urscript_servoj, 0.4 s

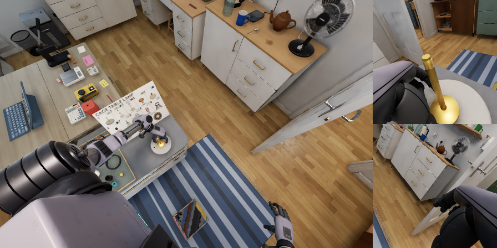R joints -20 30 97 59 -31 -36, 387 -376 158, 21 12 -97, 91 34 23, 96, tips 15 -12 123, 26 106 124, 5 106 125, -16 106 122, -40 102 103. L joints -8 27 69 75 -62 -66, 272 355 49, -27 -24 -93, -75 66 4, 39, tips 15 -9 124, 24 -83 126, 5 -44 74, -11 -40 66, -27 -38 60. Torso joints 639. Base. Head 44 67. Camera 202 40 1008, 28 27 -92, 69 -72 0
servoj([-0.3466, 0.5299, 1.6920, 1.0349, -0.5349, -0.6287]) # right
rq_move(0) # right
set_thumb([0.015, -0.012, 0.123]) # right
set_index([0.026, 0.106, 0.124]) # right
set_middle([0.005, 0.106, 0.125]) # right
set_ring([-0.016, 0.106, 0.122]) # right
set_little([-0.040, 0.102, 0.103]) # right
servoj([-0.1429, 0.4697, 1.1967, 1.3086, -1.0880, -1.1459]) # left
rq_move(151) # left
set_thumb([0.015, -0.009, 0.124]) # left
set_index([0.024, -0.083, 0.126]) # left
set_middle([0.005, -0.044, 0.074]) # left
set_ring([-0.011, -0.040, 0.066]) # left
set_little([-0.027, -0.038, 0.060]) # left
set_torso([0.639])
set_base([0.000, 0.000, 0.0000])
set_head([0.7680, 1.1719])

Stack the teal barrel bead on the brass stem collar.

servoj([-0.3480, 0.5318, 1.6925, 1.0359, -0.5339, -0.6285]) # right
set_index([0.026, 0.105, 0.124]) # right
servoj([-0.2141, 0.6329, 1.2618, 1.5477, -1.1383, -1.2315]) # left
rq_move(180) # left
set_thumb([0.015, -0.017, 0.124]) # left
set_index([0.024, -0.077, 0.126]) # left
set_little([-0.027, -0.038, 0.059]) # left
set_base([0.000, 0.000, 0.0002])
